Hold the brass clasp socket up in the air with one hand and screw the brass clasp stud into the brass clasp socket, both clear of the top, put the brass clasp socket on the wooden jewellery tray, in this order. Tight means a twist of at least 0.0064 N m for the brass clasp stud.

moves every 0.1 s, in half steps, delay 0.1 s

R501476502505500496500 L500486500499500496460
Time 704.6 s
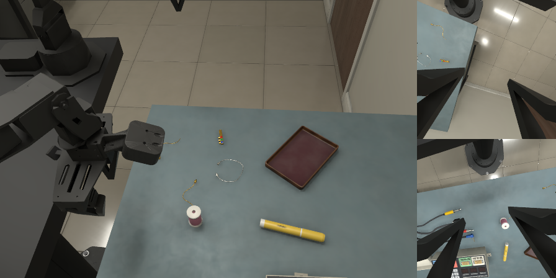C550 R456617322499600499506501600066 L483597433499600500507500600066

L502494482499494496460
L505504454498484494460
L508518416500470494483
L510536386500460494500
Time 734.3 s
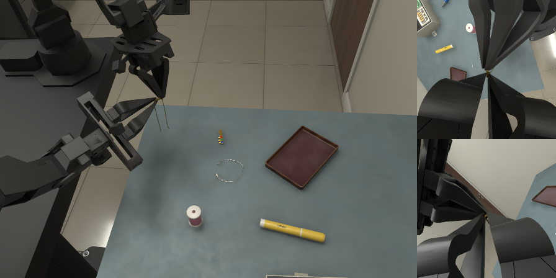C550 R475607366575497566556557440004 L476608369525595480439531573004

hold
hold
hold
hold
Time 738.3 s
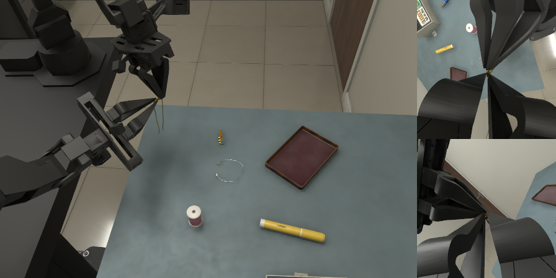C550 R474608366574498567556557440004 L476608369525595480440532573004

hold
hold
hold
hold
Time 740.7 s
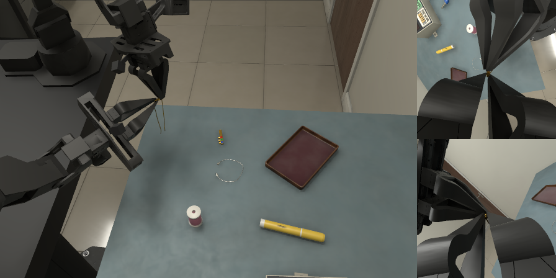C550 R475608366574498567556557440004 L476608368525595479440532573004

hold
hold
hold
hold
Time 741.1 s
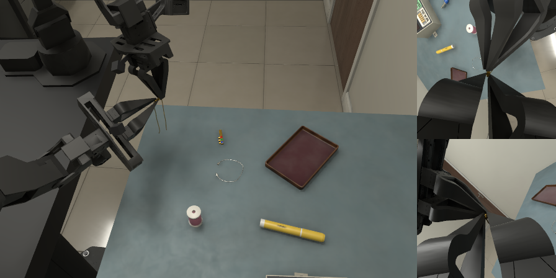C550 R475608366574498567556557440004 L476608368526595480440532573004

hold
hold
hold
hold
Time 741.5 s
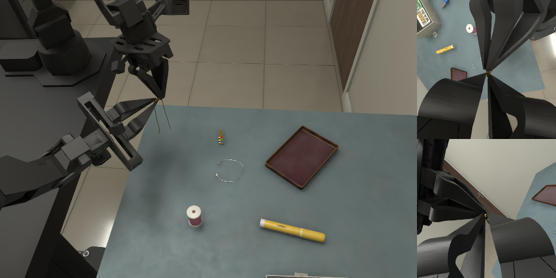C550 R474608366574498567556557440004 L476608368526595480440532573004

hold
hold
hold
hold
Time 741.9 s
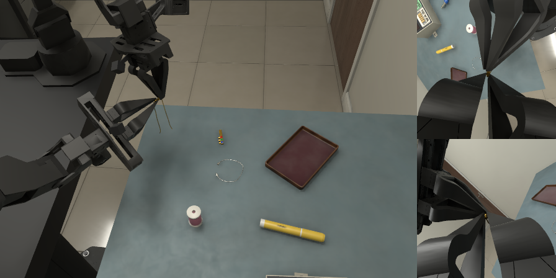C550 R474608366574498567556557440004 L476608368525595480440532573004

hold
hold
hold
hold
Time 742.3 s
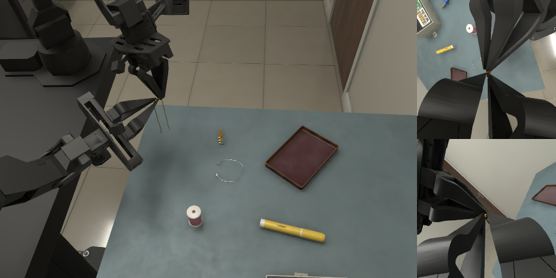C550 R474608366574498567556557440004 L476608368526595480440532574004

hold
hold
hold
hold
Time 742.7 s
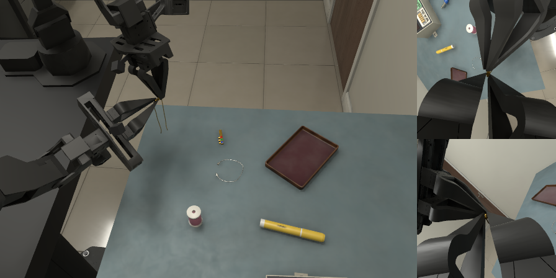C550 R474608366574498567556557440004 L476608368526595480440532574004

hold
hold
hold
hold
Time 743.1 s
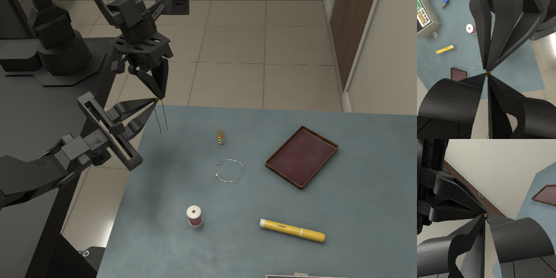C550 R474608366574498567556557440004 L476608368526595480440532574004

hold
hold
hold
hold
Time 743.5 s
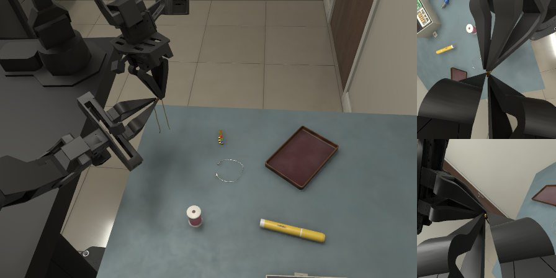C550 R474608366574498567556557440004 L476608368526595480440532574004

hold
hold
hold
hold
